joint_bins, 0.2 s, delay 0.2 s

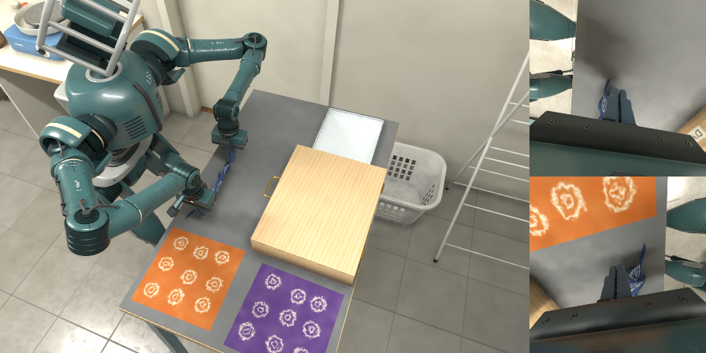R joints 106 42 -119 127 -90 63 -9, 342 -133 44, -1 9 -100, -100 0 1, 2. L joints 80 40 -91 126 -100 83 2, 335 97 44, -1 -8 -100, 100 9 -2, 2. Torso joints 352. Base. Camera 827 -661 1091, -27 55 -79, 92 38 -5

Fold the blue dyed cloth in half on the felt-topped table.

126 123 128 113 133 126 117 0 127 126 129 114 129 126 116 7 127 128 128 128
